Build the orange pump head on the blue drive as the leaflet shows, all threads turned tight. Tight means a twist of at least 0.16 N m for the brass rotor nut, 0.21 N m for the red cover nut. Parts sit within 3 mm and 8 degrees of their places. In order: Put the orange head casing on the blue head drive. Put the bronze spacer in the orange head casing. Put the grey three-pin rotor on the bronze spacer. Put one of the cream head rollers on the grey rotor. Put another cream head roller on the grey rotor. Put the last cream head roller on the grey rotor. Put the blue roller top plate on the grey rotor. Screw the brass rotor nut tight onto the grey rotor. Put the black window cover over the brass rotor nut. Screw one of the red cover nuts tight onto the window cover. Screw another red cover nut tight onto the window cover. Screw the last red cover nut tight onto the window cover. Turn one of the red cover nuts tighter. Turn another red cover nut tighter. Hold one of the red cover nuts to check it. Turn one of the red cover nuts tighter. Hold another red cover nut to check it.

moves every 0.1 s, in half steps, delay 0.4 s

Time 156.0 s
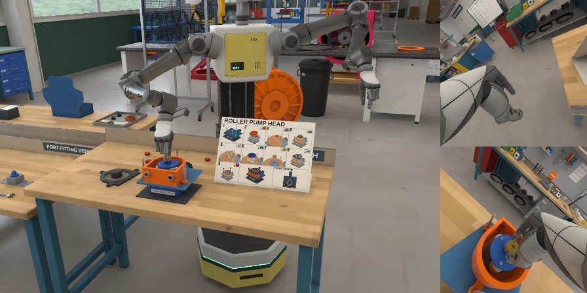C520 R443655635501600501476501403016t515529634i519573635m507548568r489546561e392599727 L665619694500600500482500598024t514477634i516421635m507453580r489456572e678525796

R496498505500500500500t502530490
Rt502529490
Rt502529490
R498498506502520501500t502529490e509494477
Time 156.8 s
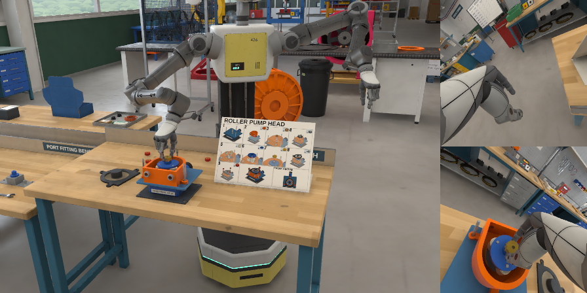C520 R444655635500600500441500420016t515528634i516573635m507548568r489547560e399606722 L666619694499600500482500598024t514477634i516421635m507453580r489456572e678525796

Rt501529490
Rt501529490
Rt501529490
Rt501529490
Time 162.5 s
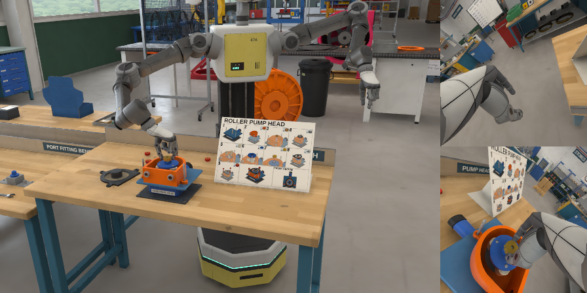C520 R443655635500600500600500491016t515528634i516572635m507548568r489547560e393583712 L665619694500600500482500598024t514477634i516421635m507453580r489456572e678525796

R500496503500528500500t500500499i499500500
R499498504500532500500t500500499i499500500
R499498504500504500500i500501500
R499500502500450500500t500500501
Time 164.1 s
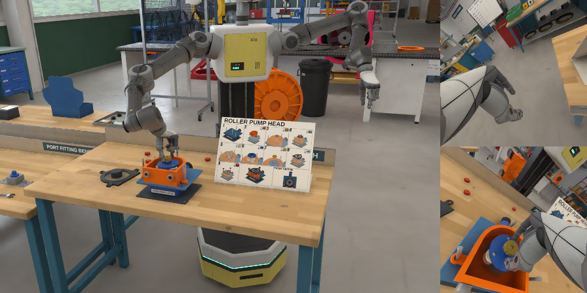C520 R443655635501600499538500592031t513518634i516584635m507547579r489544570e414582687 L665619694500600500482500598024t514477634i516421635m507453580r489456572e678525796

R498496503502424501500
R496496502502464501500
hold
hold
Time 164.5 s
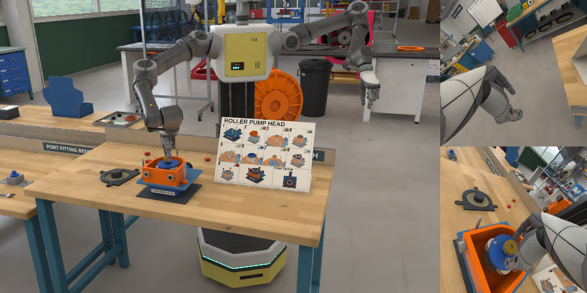C520 R443655635501600499464501593031t513518634i516584635m507547580r489543571e419575681 L665619694500600500482500598024t514477634i516421635m507453580r489456572e678525796

hold
Rt500501500i500498500
Rt501505500i500495500
Rt501508500i500492500
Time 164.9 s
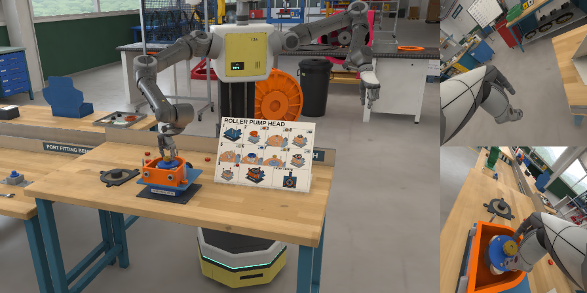C520 R443655635500600500434500575031t513518634i516584635m507547580r489543571e419572681 L666619694499600500482500598024t514477634i516421635m507453580r489456572e678525796

Rt502510500i500490500
Rt502510500i500489500
Rt502509500i500495500
Rt500503499i501494498
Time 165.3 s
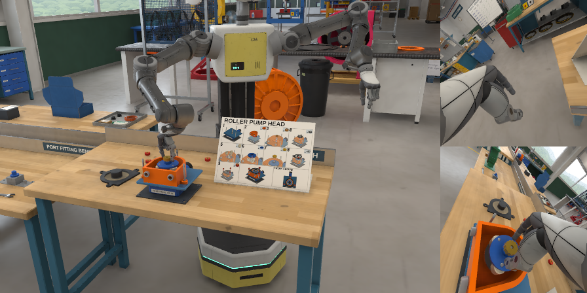C520 R443655635500600500435500576028t513519634i516581635m507547580r489543571e419572681 L665619694499600500482500598024t514477634i516421635m507453580r489456572e678525796

Rt501515495i503482494m500500497r500500497
Rt502526491i504472489
Rt502528490i504471489m500500496r500500497
Rt503530490i505470489m500500497r500500497
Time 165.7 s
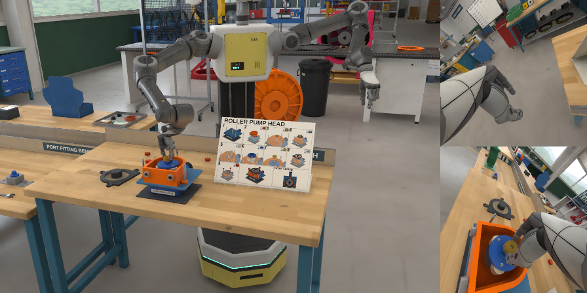C520 R443655635500600500435500576016t515528635i516574636m507547580r489543571e419572681 L666619694499600500482500598024t514477634i516421635m507453580r489456572e678525796

Rt502529490m500500497r500500497
R499498502t502529490m500500497r500500497
Rt502529490m500500497r500501497
Rt502529489m500500497r500501497
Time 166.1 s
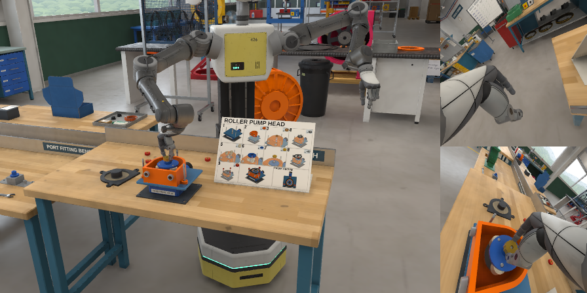C520 R443655635500600500435500576014t515529634i516572635m507547576r489543568e419572681 L665619694499600500482500598024t514477634i516421635m507453580r489456572e678525796

Rt502529489m500500497r500501497
Rt502529490m500501497r500501498
R499498502498508499500t502529490r500501498
R499498502498540499500t502529490m500501498r500502499
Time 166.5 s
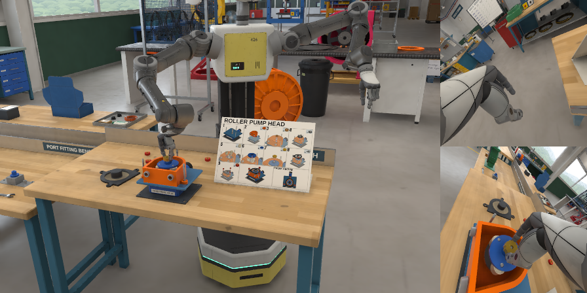C520 R443655635500600500435500576014t515529634i516572635m507547572r489544564e419572681 L665619694499600500482500598024t514477634i516421635m507453580r489456572e678525796

R499498502500576500500t502529490
R499498502500594500500t502529490i505470488
R499498502498596499500t502529490
R499498502498596499500t502529490
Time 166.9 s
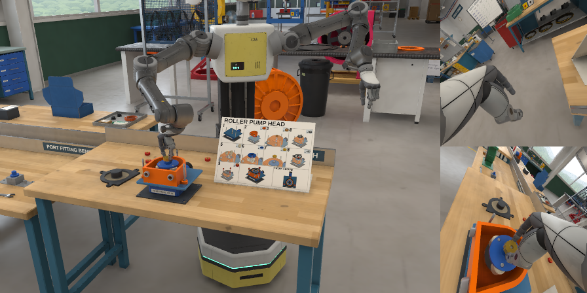C520 R443655635500600500440500580015t515529634i516572635m507548568r489545561e419572681 L666619694499600500482500598024t514477634i516421635m507453580r489456572e678525796

R498498503498596499500t502529490
R498498503498596499500t502529490
R498498503498596499500t502529490
R498498503498596499500t502529489
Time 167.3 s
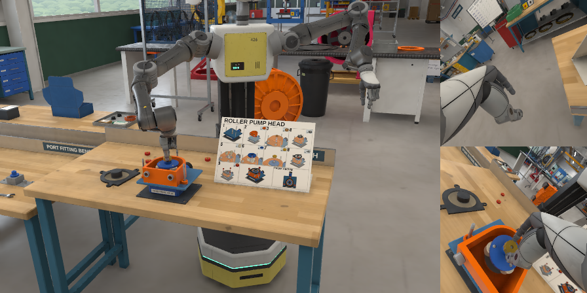C520 R443655635500600500505500600015t515529634i516572635m507548567r489547561e419578683 L665619694499600500482500598024t514477634i516421635m507453580r489456572e678525796

R496498502500590497500t502530489
R496498502500558497500t502530490
Rt503532489
Rt502529490
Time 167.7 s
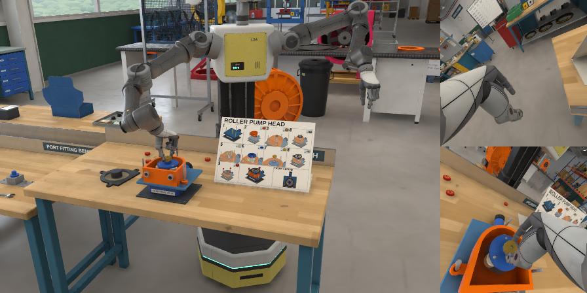C520 R443655635499600500570501571015t515528634i517571635m507548567r489547561e410582691 L666619694499600500482500598024t514477634i516421635m507453580r489456572e678525796

Rt502529490
Rt502529490
Rt502529490
R501498496497508500500t502529490
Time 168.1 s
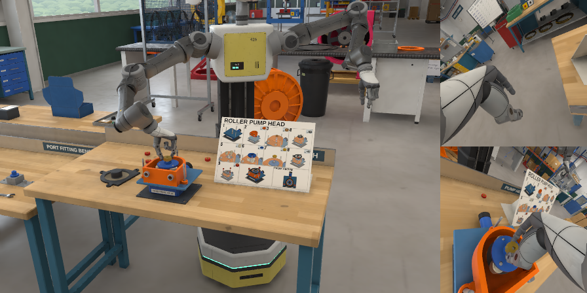C520 R443655636500600501590500544015t515529633i518572635m507548567r489547561e403583699 L665618695500600500482500598024t514477634i516421635m507453580r489456572e678525796

R502498497497540500500t502529490
R502498497497566500500t502529490
R502496494498550499500t503529490
R502496491497522498500t503529490
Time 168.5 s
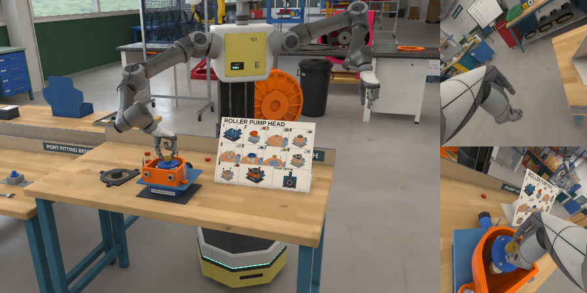C520 R443655636500600501590500543015t515529633i518572635m507548567r489547561e402583699 L665618694500600500482500598024t514477634i516421635m507453580r489456572e678526796

R500498493t503530490i503471489
R501498496497500500500t503530490
Rt503530490
Rt503530490
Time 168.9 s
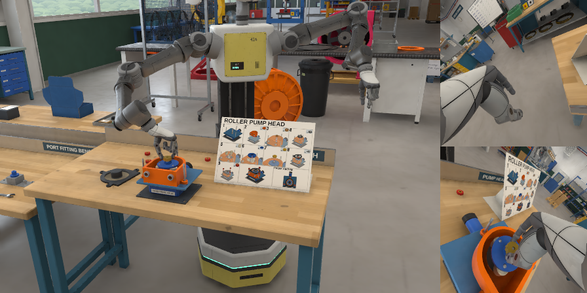C520 R443655636500600501599500511015t515528634i518571635m507548567r489547561e396582706 L665618695500600500482500598024t514477634i516421635m507453580r489456572e678526796

R499500502500500500500t503530490
Rt503530490
Rt503530490
Rt503530490
R499498502500500500500t503530490
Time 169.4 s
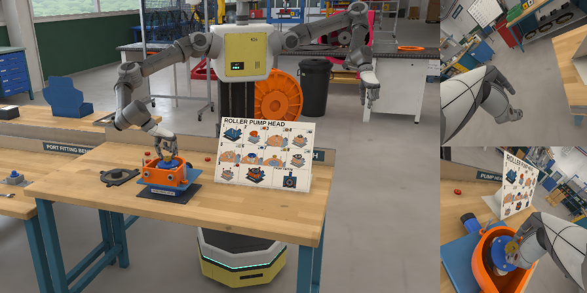C520 R443655636500600501599500510015t515528634i516571635m507548567r489547561e396582707 L665619694499600500482500598024t514477634i516421635m507453580r489456572e678526796

Rt503530490
Rt503530490
Rt503530489
R499498502500500500500t503530489
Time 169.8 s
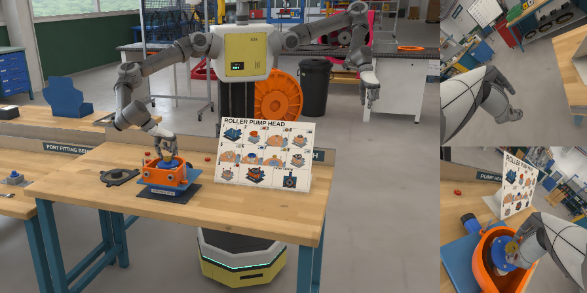C520 R443655636500600501600500510015t515528634i516571635m507548567r489547561e396582707 L665619694500600500482500598024t514477634i516421635m507453580r489456572e678526796

Rt503529489
Rt503529489
Rt503529490
Rt503529490
R499498502497512500500t501517496i502483495
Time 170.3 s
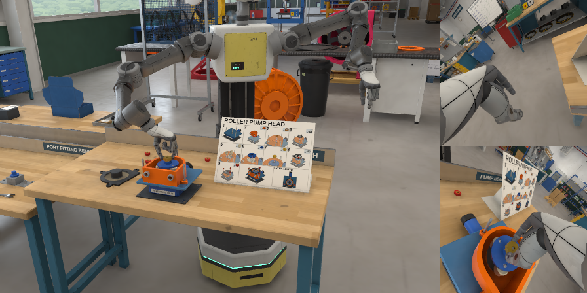C520 R443655636500600502600499510015t515529634i517572635m507548567r489547561e396582707 L665619694499600500482500598024t514477634i516421635m507453580r489456572e678525796

R501498498496534502500t500502500i500498500
R501498496496552502500t500500499i500501500
R498500499497560500500t500501499
R499498502498550499500t500501499i500500499
R500498503500526497500t500501500
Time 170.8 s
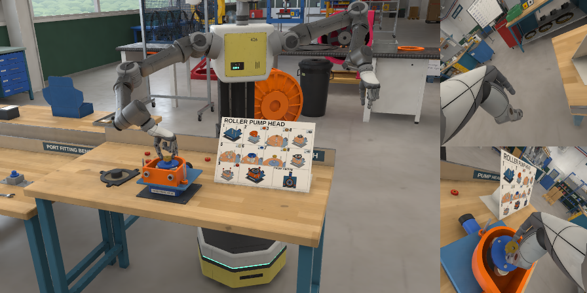C520 R443655636500600501600500503016t515528634i517572635m507548567r489547561e395582708 L665619694499600500482500598024t514477634i516421635m507453580r489456572e678525796

Rt499497500i500503500
Rt499492500i500507500m500499506r500498505
Rt498490500i500510500r500499506
Rt499494500i500506500m499500506r500499506
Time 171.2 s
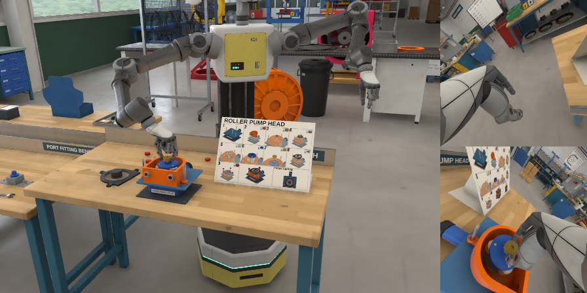C520 R443655635500600500594500466020t515526633i516575635m507548567r489547561e389578715 L665619694500600500482500598024t514477634i516421635m507453580r489456572e678525796

Rt500499500i500502500m499500507r500499505
R499490502r500498504
R499474502i500499500m500500504r500499503
R494458505499496502500
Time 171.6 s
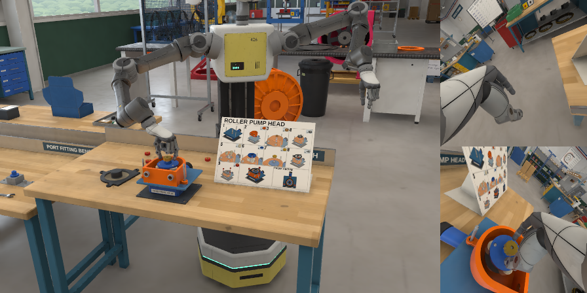C520 R443655635500600500594500465032t513518634i516584635m507547573r489545566e389578716 L665619694500600500482500598024t514477634i516421635m507453580r489456572e678525796

R480446513499490502500m500500501
R461450526500484500500t500496500i500504500
R433468543501478498500t499493500i500508500
R413486553501474498500t499493500
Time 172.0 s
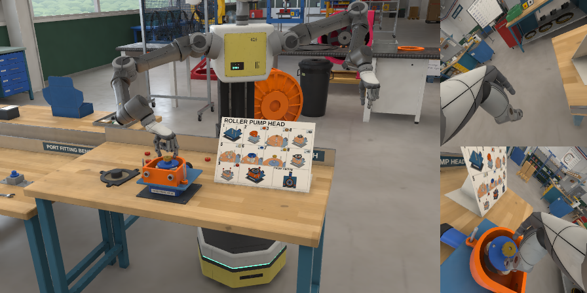C520 R443652635500600500594500466031t513518634i516584635m507547579r489544571e389577716 L665619694500600500482500598024t514477634i516421635m507453580r489456572e678525796

R408502556502472501500
R408512556502470501500
R409518555502470501500
R409524555502472501500
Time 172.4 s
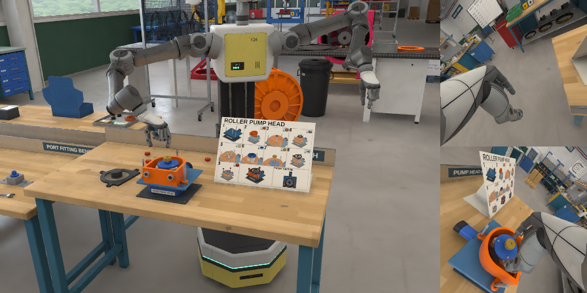C520 R432643642500600499598500479039t512513634i516589635m506547580r489544571e385569721 L665619694499600500482500598024t514477634i516421635m507453580r489456572e678525796

R409530555502472501500
R412534554502472501500
R415540554502472501500
R416548552502470501500
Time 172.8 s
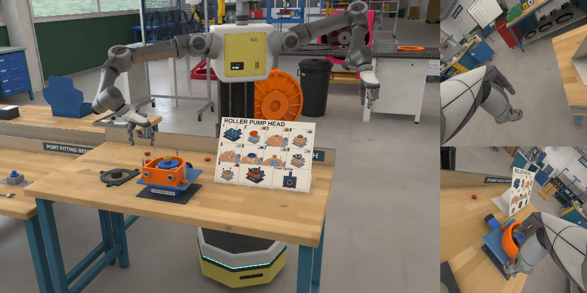C520 R412646654500600499600500501043t512510634i516591635m506547580r489544571e381566728 L665619694500600500482500598024t514477634i516421635m507453580r489456572e678526796

R420558550502470501500
R429566545502472501500
R439574539500472503500
R455574531500474503500
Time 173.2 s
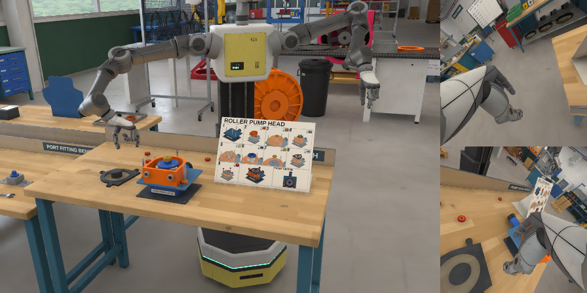C520 R393653665501600499597500522043t512510634i516591635m506547580r489544571e380568731 L665618694500600500482500598024t514477634i516421635m507453580r489456572e678526796

R473570520500478503500
R487560510500484503500
R495546506502490504500
R501528506
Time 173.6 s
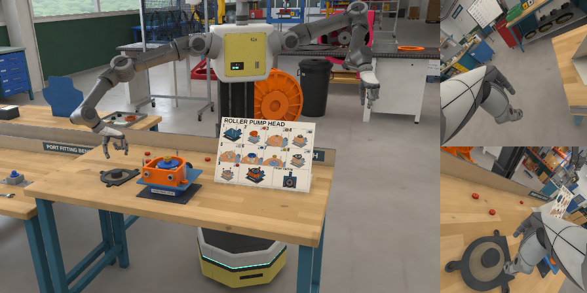C520 R378668674501600499591499542043t512510634i516591635m506547580r489544571e383578729 L665618694500600500482500598024t514477634i516421635m507453580r489456572e678526796

R502510504
hold
hold
hold
